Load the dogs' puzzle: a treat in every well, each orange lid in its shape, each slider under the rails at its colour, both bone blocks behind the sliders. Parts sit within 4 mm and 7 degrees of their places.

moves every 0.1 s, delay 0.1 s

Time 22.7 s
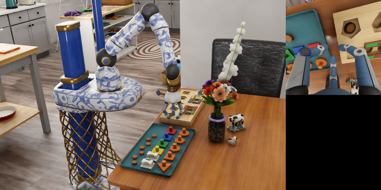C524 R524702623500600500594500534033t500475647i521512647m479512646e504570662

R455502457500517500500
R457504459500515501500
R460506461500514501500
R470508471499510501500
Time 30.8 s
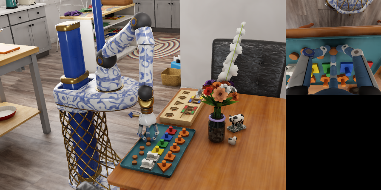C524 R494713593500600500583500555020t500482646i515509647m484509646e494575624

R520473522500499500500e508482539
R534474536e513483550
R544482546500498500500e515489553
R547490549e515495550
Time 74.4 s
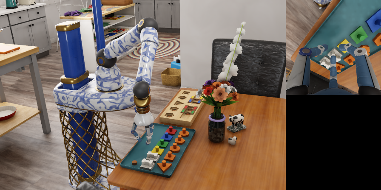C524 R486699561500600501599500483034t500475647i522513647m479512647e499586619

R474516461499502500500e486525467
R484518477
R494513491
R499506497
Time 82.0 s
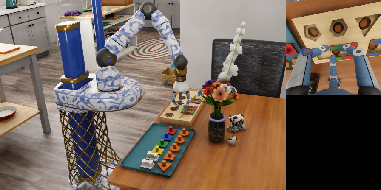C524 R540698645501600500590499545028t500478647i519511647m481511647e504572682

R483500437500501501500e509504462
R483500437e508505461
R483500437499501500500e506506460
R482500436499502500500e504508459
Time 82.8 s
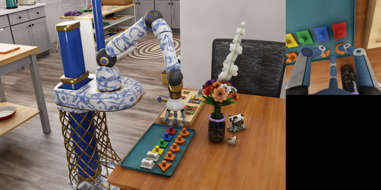C524 R528698596500600500591500542028t500478647i520512647m481511647e509577652

R483500437
R483500437500501500500
R483502437
R484504442499501500500e493525461
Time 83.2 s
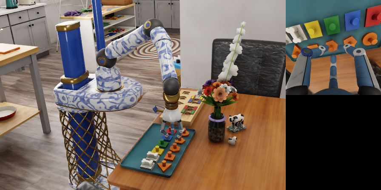C524 R521699569500600501591500541028t500478647i520512647m481511647e508585634

R488506456e494522471
R492507471499501499500e495516480
R496505486
hold
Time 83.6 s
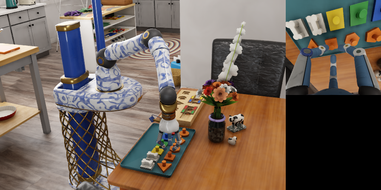C524 R517701552500600501592500540028t500478647i520512647m481511647e506594621

hold
hold
R501510500
R501519500t500503500i498499500m503498500
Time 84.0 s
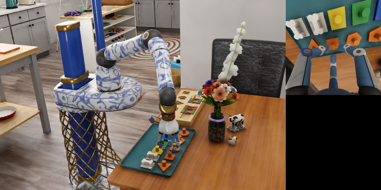C524 R517702552500600500592500540028t500478647i520512647m481511647e506595620

R500521500t500505500i496497500m505497500
R500516500t500505500
R500509500t500505500i496497500m505497500
Rt500504500i496498500
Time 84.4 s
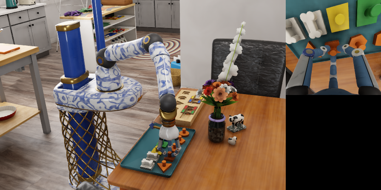C524 R517710552500600500592500540018t500483647i516509647m486508647e506600618

Rt500503499i497498499m504498498
Rt500507497i491495496m510495495
R500499500i492496496m509495495
R500490500t500505498i493497497m507496497
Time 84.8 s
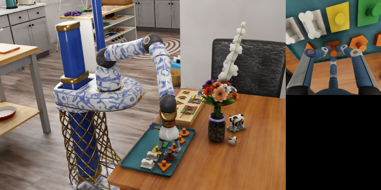C524 R517710552500600500592500540012t500486646i513507646m489507646e506599618

R500480502
R502472508
R505472517e503478521
R510481535e507476531
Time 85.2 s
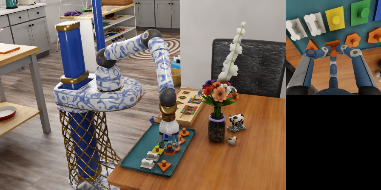C524 R518700555500600500592500540012t500486646i513507646m489507646e506592623

R514490552e509475539
R516497561e508476542
R517499564t500505498i494496497e507479543
R518500564m506496497e505482543
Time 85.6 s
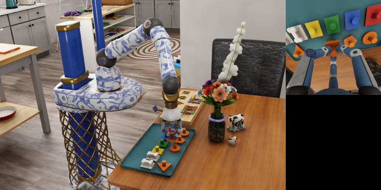C524 R523698576501600499592499540012t500486646i513507646m489507646e508584635

R517500563e503485542
R517500563501500501500i494497497
R517500563t500504498
R517500563
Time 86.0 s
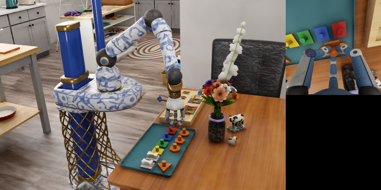C524 R530698605500600500592500540012t500486646i513507646m489506646e508575657

R517499563m505496497e497492542
R517499563e497495543
R517500563e495497542
R517500563
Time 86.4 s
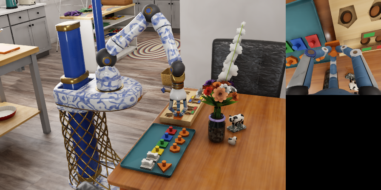C524 R537698632500600500592500540012t500486646i513507646m489506646e506573675

R517500562
R517500562t500505498m506496497
R517500562e491505540
R517500563
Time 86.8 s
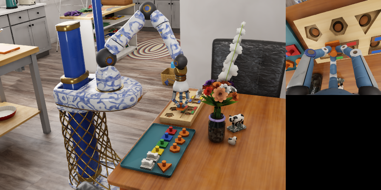C524 R544698658500600500592500540012t500486646i513507646m489506646e502573691

R517500563
R517500562
R517499562e490513534
R517500562
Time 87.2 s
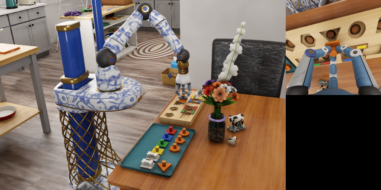C524 R550698681500600500592500540012t500486646i513507646m489506646e498576703

R517501563500501500500
R517502561
R516504557501500500500e496521524
R512506544
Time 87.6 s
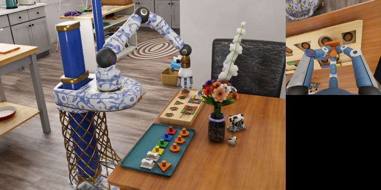C524 R556698707500600499592500539012t500486646i513507646m489506646e494583716

R507507528
R503505513501500500500
hold
hold
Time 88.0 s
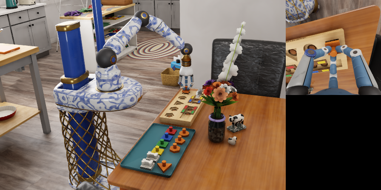C524 R559701718500600500592500539012t500486646i513507646m489506646e493589721

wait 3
R500500499
hold
R500500499
R500499499
